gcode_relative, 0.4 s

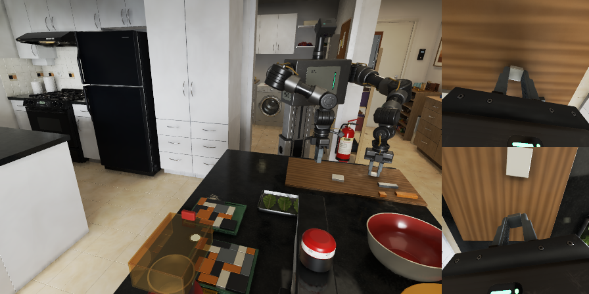R 520 -210 1011, 0 0 -100, 97 -25 0, 25. L 584 64 939, 0 0 -100, 65 76 0, 25. Base. Camera 1502 -867 1496, -92 17 -36, 18 98 0

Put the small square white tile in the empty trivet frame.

T1 G91 G1 X0.0 Y0.0 Z0.0 A0.0 B0.0 C0.0 S21.4
T2 G91 G1 X-17.3 Y38.5 Z59.0 A0.0 B0.0 C0.0 S20.8
